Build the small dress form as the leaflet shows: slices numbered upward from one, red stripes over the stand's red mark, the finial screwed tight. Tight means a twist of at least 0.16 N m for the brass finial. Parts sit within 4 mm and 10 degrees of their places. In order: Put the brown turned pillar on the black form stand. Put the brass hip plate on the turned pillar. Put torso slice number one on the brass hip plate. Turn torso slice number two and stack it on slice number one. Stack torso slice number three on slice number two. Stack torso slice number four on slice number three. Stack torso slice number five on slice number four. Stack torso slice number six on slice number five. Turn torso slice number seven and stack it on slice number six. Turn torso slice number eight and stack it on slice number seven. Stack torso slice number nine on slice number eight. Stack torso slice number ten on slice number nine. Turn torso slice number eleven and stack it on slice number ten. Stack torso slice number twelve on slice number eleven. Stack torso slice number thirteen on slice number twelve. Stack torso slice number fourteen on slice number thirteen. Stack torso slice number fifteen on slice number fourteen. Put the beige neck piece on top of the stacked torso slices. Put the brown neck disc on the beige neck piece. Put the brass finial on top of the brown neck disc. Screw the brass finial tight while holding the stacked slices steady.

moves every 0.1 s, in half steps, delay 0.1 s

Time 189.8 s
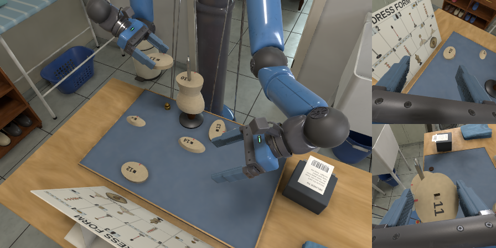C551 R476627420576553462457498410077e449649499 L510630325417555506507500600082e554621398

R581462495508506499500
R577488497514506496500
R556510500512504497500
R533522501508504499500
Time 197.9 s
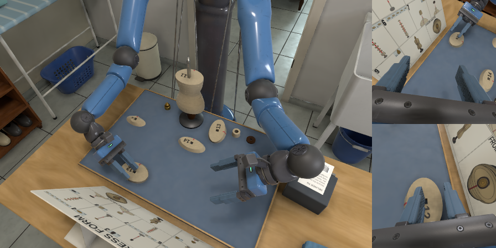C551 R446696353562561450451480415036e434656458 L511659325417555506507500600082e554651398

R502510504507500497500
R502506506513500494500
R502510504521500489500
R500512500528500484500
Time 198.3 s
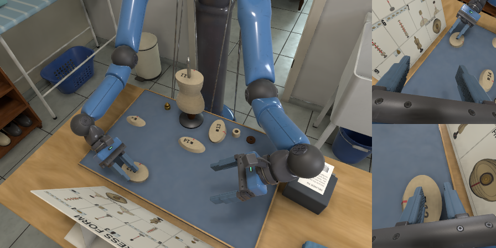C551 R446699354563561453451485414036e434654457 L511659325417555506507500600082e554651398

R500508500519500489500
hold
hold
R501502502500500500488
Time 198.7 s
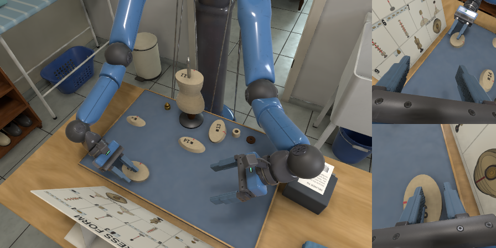C551 R446700353568562461451500413036e431647450 L511659325417555506507500600082e554651398

R500502500
hold
hold
hold
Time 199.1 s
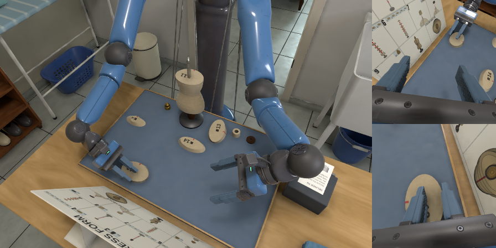C551 R446700354569562461450501413028e431646450 L511659325417555506507500600082e554651398

R500502500499500503495
hold
R500502500500500500500
hold
hold
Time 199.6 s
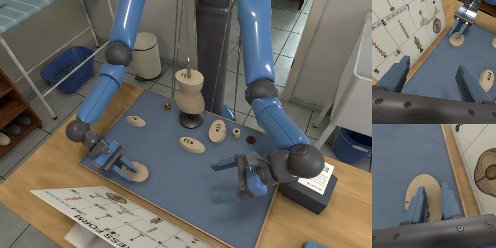C551 R446700354568562461450500413028e431647450 L511659325417555506507500600082e554651398

R500484500 L500500500
R505466502
R525456507500496500500
R548462516500490500500
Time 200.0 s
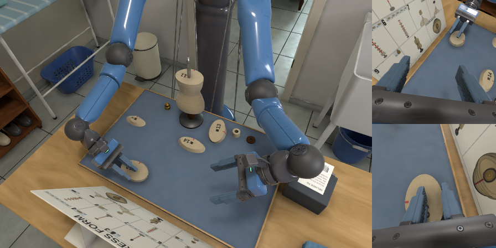C551 R446697354568562461450500413028e432648451 L510659325417555506507500600082e554651398

R575472526500484500500
R591484535500480500500
R598492540499480498500
R598496545499480498500
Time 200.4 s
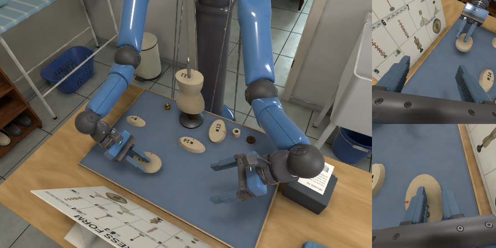C551 R461691359571563469460500408028e439654455 L511659325417555506507500600082e554651398

R596500550499478498500
R593502553500478500500
R588506558502478499500
R584510557502480499500
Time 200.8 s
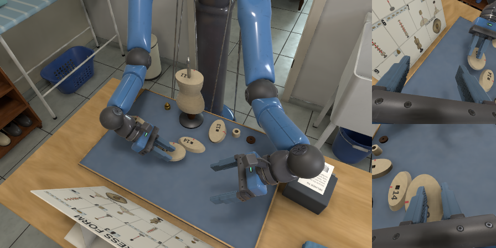C551 R482691369576562480474500403028e447661460 L511659325417555506507500600082e554651398

R570516550499482498500
R551520541499486498500
R526524524
R508524508500498500510
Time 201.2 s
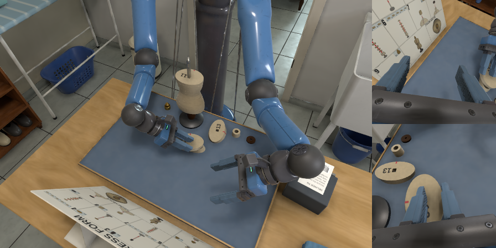C551 R497694381578562490488500401028e453665466 L511659325417555506507500600082e554651398

R501514502500500500504
R500504500500500500500
hold
hold
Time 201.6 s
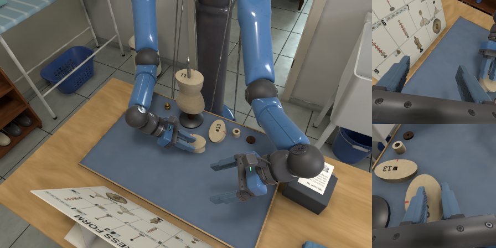C551 R498697382578562491488500401030e454666467 L511659325417555506507500600082e554651398

hold
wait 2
R497492499
R499482503501500502540
R503484523500500500540
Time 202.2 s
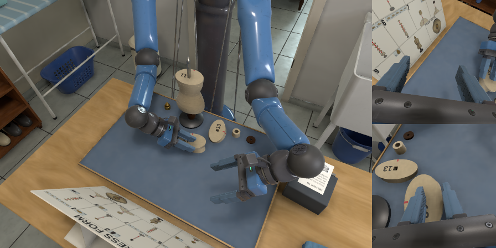C551 R498697382578562491489501401032e454666467 L511659325417555506507500600082e554651398

R506496543500500500540
R504500533500500500540
R501500513500500500540
R501500502500500500532
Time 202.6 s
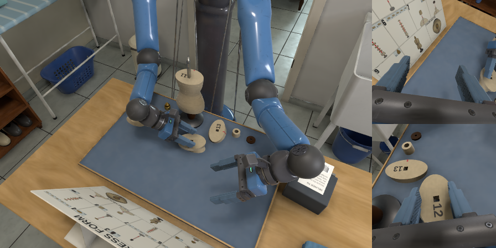C551 R499695388578562491488501401056e454669472 L511659325417555506507500600082e554651398

hold
hold
hold
hold
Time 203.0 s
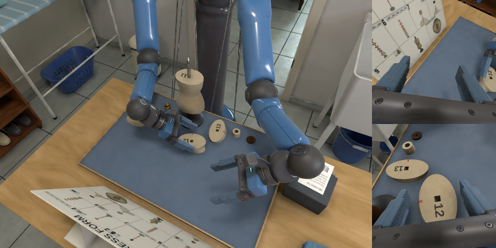C551 R499695388578562491488501401088e454669472 L511659325417555506507500600082e554651398

R500502500
R500514500
R500526500
R500524500
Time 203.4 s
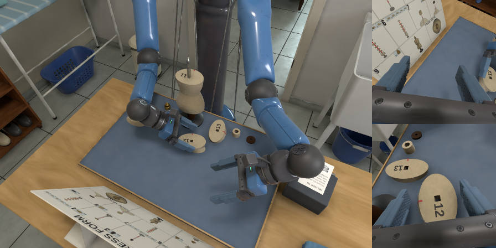C551 R499696388578562491488501401088e454669472 L511659325417555506507500600082e554651398

R500516500
hold
hold
R500500500500500500481
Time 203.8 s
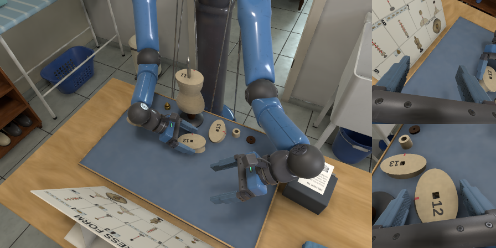C551 R499700388578562491488501401088e454669473 L511659325417555506507500600082e554651398

hold
hold
hold
hold
hold
